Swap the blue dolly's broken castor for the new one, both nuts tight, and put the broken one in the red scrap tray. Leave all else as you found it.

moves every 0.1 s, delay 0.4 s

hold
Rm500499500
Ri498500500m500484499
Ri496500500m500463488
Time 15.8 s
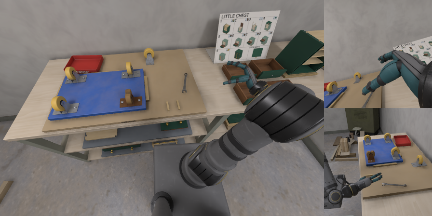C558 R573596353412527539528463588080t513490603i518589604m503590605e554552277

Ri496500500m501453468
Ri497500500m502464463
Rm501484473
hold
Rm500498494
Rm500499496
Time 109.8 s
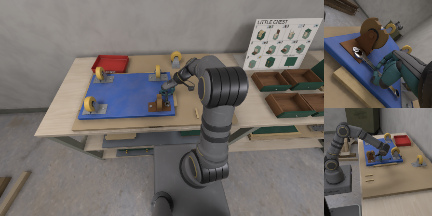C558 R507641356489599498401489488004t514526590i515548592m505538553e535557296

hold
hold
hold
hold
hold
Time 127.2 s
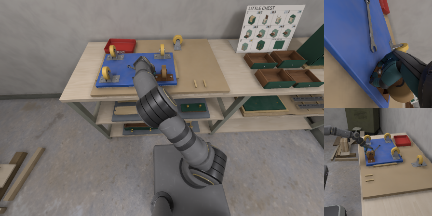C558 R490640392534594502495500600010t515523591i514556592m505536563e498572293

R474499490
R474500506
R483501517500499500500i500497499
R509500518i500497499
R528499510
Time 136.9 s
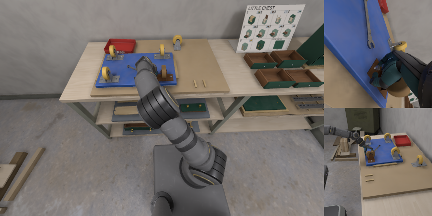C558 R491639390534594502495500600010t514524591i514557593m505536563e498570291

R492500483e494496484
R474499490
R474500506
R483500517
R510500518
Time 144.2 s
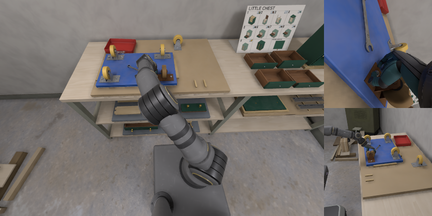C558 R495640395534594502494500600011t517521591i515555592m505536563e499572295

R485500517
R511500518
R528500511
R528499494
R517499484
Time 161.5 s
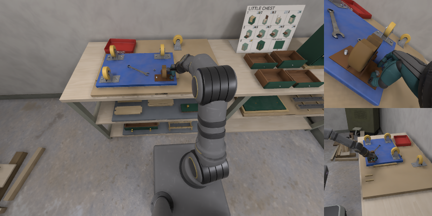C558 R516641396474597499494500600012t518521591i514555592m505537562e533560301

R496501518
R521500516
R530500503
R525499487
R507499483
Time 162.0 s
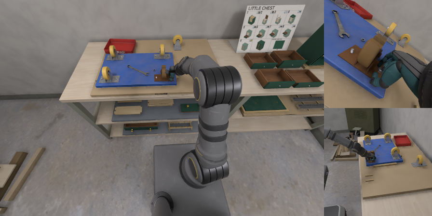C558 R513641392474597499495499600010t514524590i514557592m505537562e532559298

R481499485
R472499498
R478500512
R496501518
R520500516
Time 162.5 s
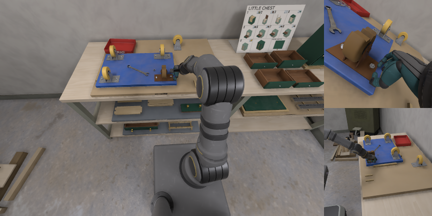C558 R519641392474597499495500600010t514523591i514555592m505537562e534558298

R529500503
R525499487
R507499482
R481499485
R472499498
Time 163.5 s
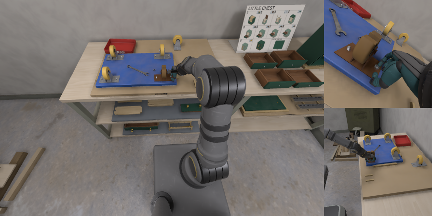C558 R516640391474597500496499600011t514524591i514558592m505537562e533558297

hold
R516500501
R529500500
R529499491
R519499483
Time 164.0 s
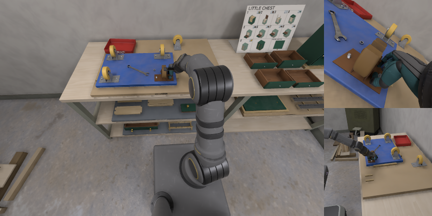C558 R511641396474597499495500600009t514524591i514555592m505537562e530561301

R492499483
R474499490
R474499506
R485501516
R510500518
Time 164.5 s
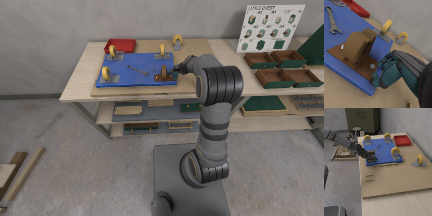C558 R519641392474597499495500600010t514523591i514555592m505537562e534559299

R527500511
R527499495
R518499484
R492500483
R474499490
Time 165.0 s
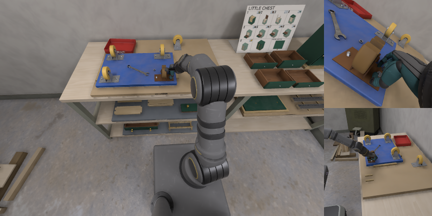C558 R514641395474597498495500600011t516522591i514555592m505537562e531560300

R474500506
R483501516
R509500518
R527500510
R528499494
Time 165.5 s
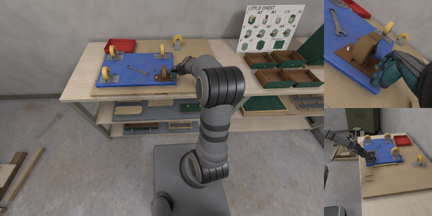C558 R514640391474597499495499600011t514524591i514558592m505537562e533558297

R519498484
R492499483
R474499490
R473500506
R484501516
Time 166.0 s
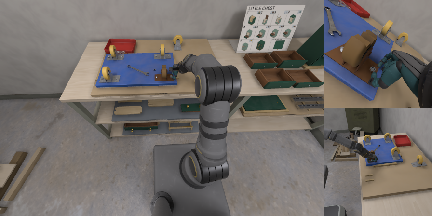C558 R519640394474597499495500600010t515523591i514555592m505537562e534560300

R509500518
R527500510
R528499494
R519499484
R493499483
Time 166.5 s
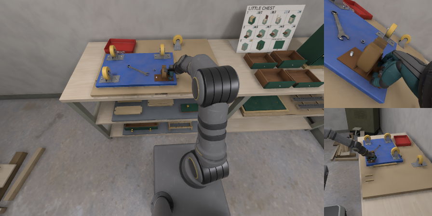C558 R512640394474597499495500600009t514524591i514555592m505537562e532559299

R474499490
R473500506
R484501516
R509500518
R527500510e507504507
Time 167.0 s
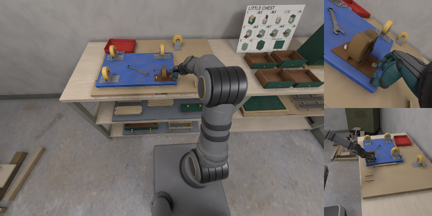C558 R517640391474597499495499600010t514524591i514556592m505537562e535558298

R527499494
R519500484
R492500483
R474499490
R473499506
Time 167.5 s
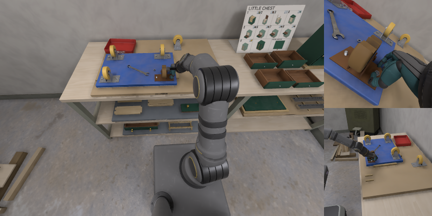C558 R517640396474597499495500600012t517521592i514555592m505537562e533560301

R484501516
R509500518
R528500511
R527499495
R518499484
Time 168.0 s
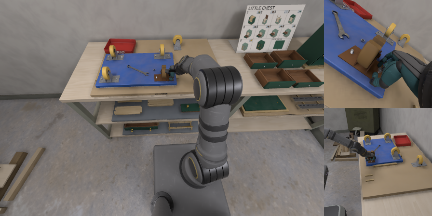C558 R512640392474597499495500600010t514524591i514556592m505537562e532558297

R492499482
R474499489
R474499506
R482501516
R494500517
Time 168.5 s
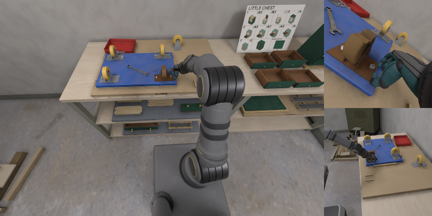C558 R519640393474597499495500600010t514523591i514555592m505537562e534559299

R499500511
hold
hold
hold
R516500501
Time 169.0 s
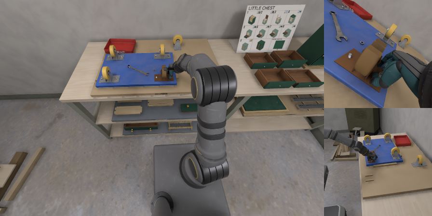C558 R511640395474597499495500600009t514524591i514555592m505537562e531560300

R529500500
R529499491
R520499483
R493500483
R474500490
R473500506
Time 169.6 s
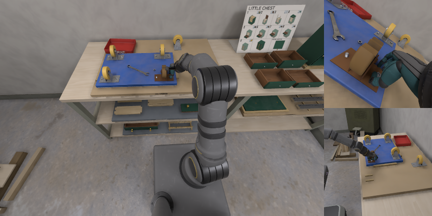C558 R514640396474597499495500600010t518523591i514555592m505537562e533560301

R483501516
R509500518
R527500510
R527499494
R519499484
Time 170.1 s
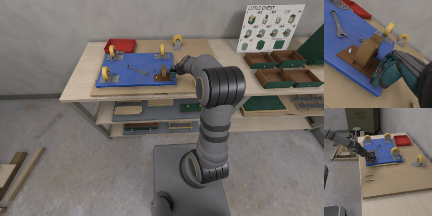C558 R513640392474597499495500600010t514524591i514557592m505537562e533558297

R492500483
R474500490
R473500506
R484500516
R510499518
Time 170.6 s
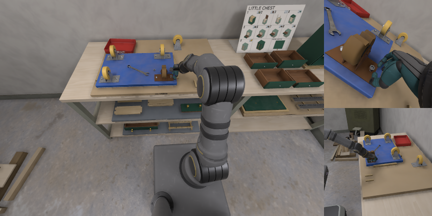C558 R519640394474597499495500600010t515523591i514555592m505537562e535559299

R528499510e507504507
R528500494
R518500484
R492500483
R474499490
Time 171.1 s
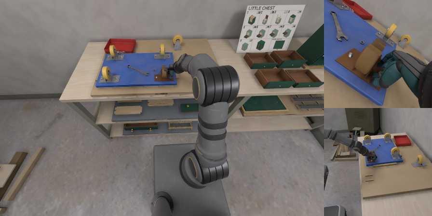C558 R513640395474597499495500600009t514524591i514555592m505537562e533560300

R474500506
R482501517
R509500518
R527499511
R528499499
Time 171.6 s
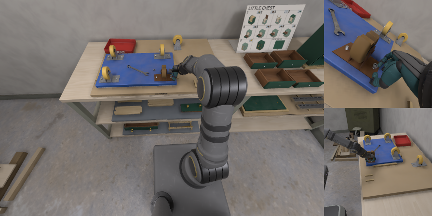C558 R516639391474597500496499600010t514524591i514557592m505537562e534558297

R520499494
R507501492
hold
hold
hold
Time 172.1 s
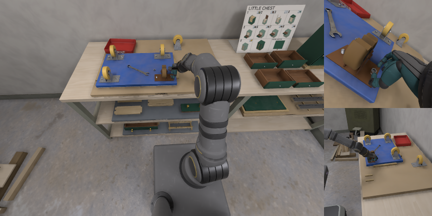C558 R518639396474597499495500600011t515522591i514555592m505537562e534560300

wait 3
R497499500500505498500
R494500499499511495500
R490501498499520491500
R489501498499525489500
R490499499499525490500
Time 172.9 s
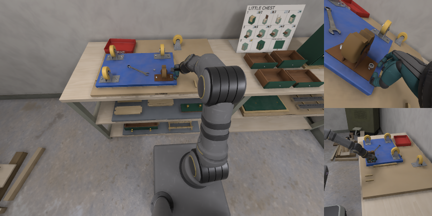C558 R520640394474597499495500600009t514524591i514555592m505537562e535559299

R494498500500521492500
R498498501500513495500
hold
R501499501500502499500
R501500500
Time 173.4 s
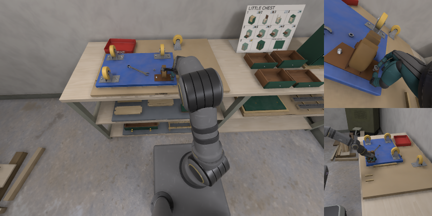C558 R516640393485599502521501598009t514524591i514555592m505537562e521560295

hold
Rt500502500i500497500
Rt501504500i501495500
hold
Rt500503500i500495500
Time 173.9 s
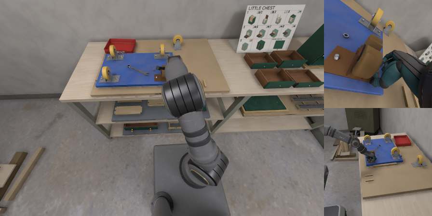C558 R516640393489599504532500595009t514524591i514555592m505537562e514562294

Ri500495500
Rt500498499i500499499
Rt500501498i500498498m500500499
Rt501504498i501496497m500500497
Rt501504498
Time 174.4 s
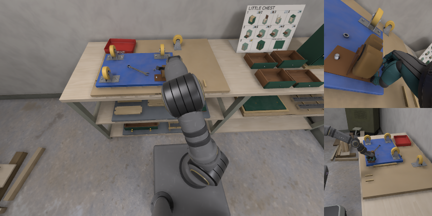C558 R516640393490599504532500595003t515527591i515550592m505537562e514562294

Rt501504499i501494498m500500497
Rm500500497
Rt500504499
Rm500500497
hold
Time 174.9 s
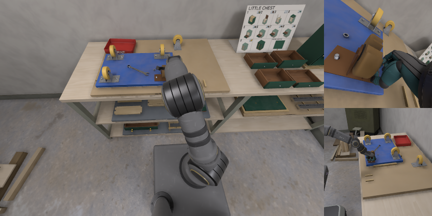C558 R516640393490599504532500595003t515528590i515549591m505537559e514562294

Rm500500498
Rm500500498
hold
hold
R500500500500507500500m500501499
R500499499500514500500
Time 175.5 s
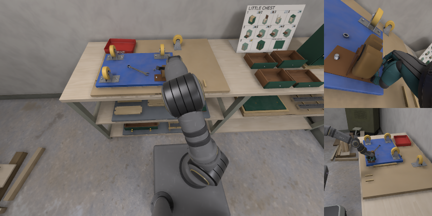C558 R516640393490599504532500595002t515527590i515549591m505537555e514562294

R500499499500519500500
R500498499500518500500
R500498500500507500500
R500498500500494500500
R500498501500484500500
R501498500500481500500
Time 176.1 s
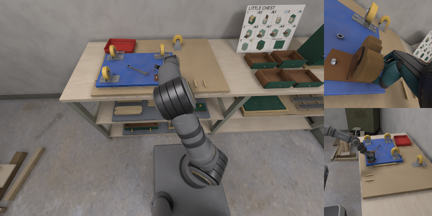C558 R516640393490599505547500588003t515528590i515549592m505538553e509564293

R501498500500483500500
R500497500501488500500
R500496500
R500494501500499500500
R501492504
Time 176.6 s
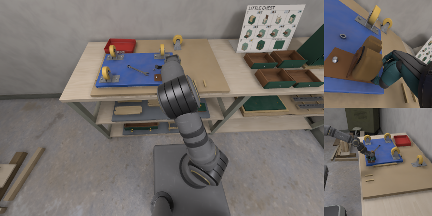C558 R516639393490599504536500593003t514528590i515549592m505538553e511563294

R501490508500499500500
R501492516500492499500
R501497524500485499500
R501500530500480499500
R501501532500478499500
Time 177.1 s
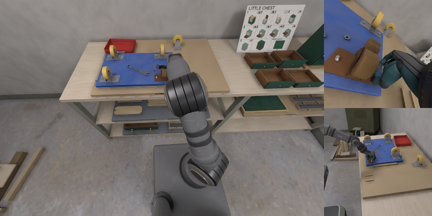C558 R516637394490599503529500596003t514527590i515549592m505538553e515561294

R501501532500478499500
R501501532501478499500
R501501532501478500500
R501502531501478500500
R501507526500482500500
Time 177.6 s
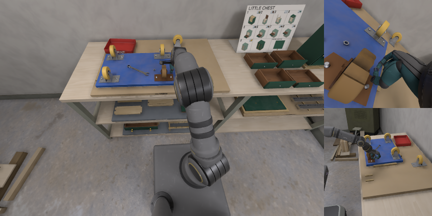C558 R516636404492600500506500600003t514527590i515549592m505538553e521564302

R501512519501487500500
R501513511501492500500
R501511505
hold
hold
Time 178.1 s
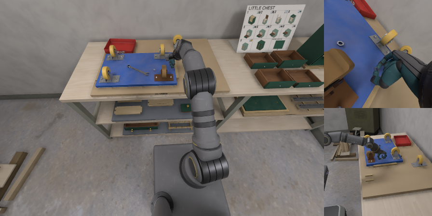C558 R516638417493600498476500597003t514527590i515548592m505538553e530574315

hold
hold
Rt501503498i501496498
Rt500501499i500499499
Rt500499500i500501500
Rt500499500
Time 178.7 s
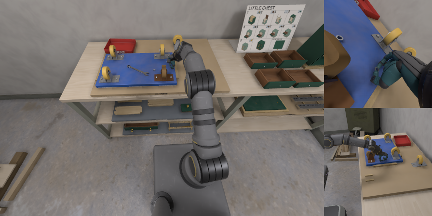C558 R516641419493600499471499596003t514527590i515548592m505538553e532579319

Rt500498500i500502500
Rt500497501i500502500
Rt499494500i499507499m500500501
Rt499491501i498512500m500499505
Rt498486502i498516500m500500505
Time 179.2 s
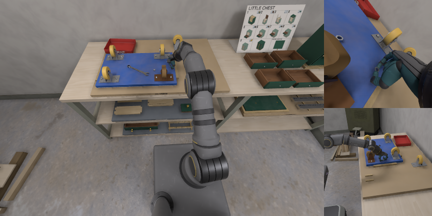C558 R516641419493600499471499596005t515526590i515550592m505538553e532579319

Rt499486506i498517505m500500505
Rt499489504i499512505m500500505
Rt500489504i500507504
Rt500489503
R500500500t500490503i500503501m500500501
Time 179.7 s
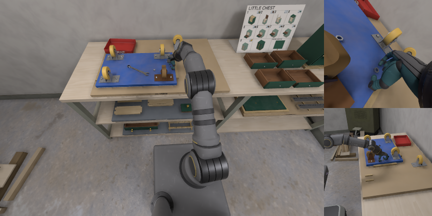C558 R516641419493600499471499596024t513514592i513564592m505537557e532579319

R500494499500501500500t500490502
R500481495503504500500
R500467491508508500500i500499500
R499457487512511499500t500504499i500499500e486464467
R498456484514513499500t500506499
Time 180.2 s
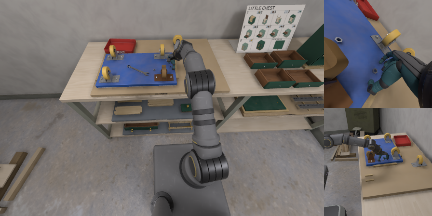C558 R516640419494600499471499596038t513504597i513574597m505537562e532579319

R496458479515513499500
R493461473515513499500t500503499
R488470464515510499500
R483479457514507500500
R482489454512503500500
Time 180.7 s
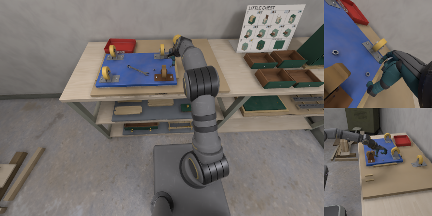C558 R515626415495599513484486598040t513503597i513574597m505537562e528568309

R482496456510501500500
R484500461508500500500
R485500467507500500500
R489499475505500500500
R494499485
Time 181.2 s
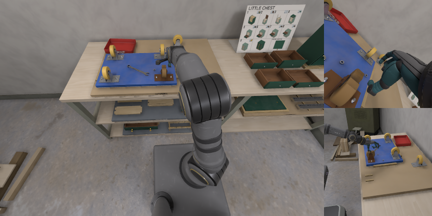C558 R510615399498594535495465594038t513505596i513574597m505537562e522555287

hold
hold
hold
hold
Rt500499502i500502502m500500503
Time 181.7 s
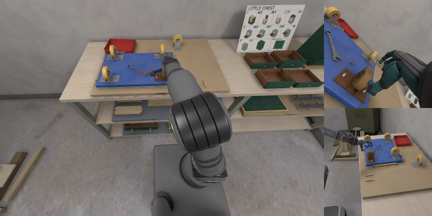C558 R504615388498591542495458590038t513505596i513574597m505537562e517553273

Rt500495506i501507506m499503517
Rt501490508i503512507m498521536
Rt500487506i505511505m498541539
Ri504504502m499549525
Ri502502500m500531508
Rt500498500i501501500m500518500
hold
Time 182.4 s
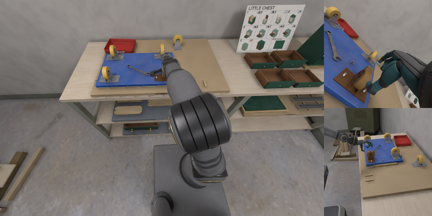C558 R504615388498591542495458590049t513499602i514582603m504540580e517553272

hold
R501505502
R501511504
R501520506
R501525508
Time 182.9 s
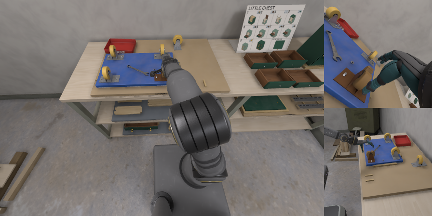C558 R504615388498591542495458590080t513489603i518589604m503588605e517553272

R501525509
R501522509
R501517507
R500512506
R500507503
